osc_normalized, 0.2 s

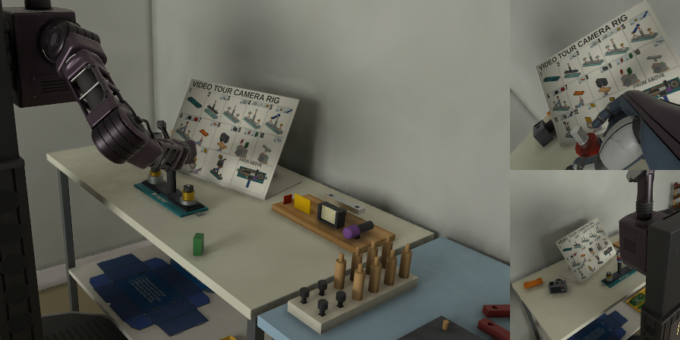R 336 -140 148, 1 94 -34, 100 -1 -1, 27, tips 12 12 105, 13 66 106, 5 36 62, -8 34 55, -18 32 50. Base. Camera -425 -1440 636, 59 73 -34, 78 -62 3

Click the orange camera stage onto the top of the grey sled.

[-0.001, -0.103, 0.072, 0.000, 0.000, 0.000, 0.24, 0.000, -0.006, 0.000, 0.000, 0.006, 0.000, 0.000, 0.000, 0.000, 0.000, 0.000, 0.000, 0.000, 0.000, 0.000, 0.000, 0.000, 0.000]
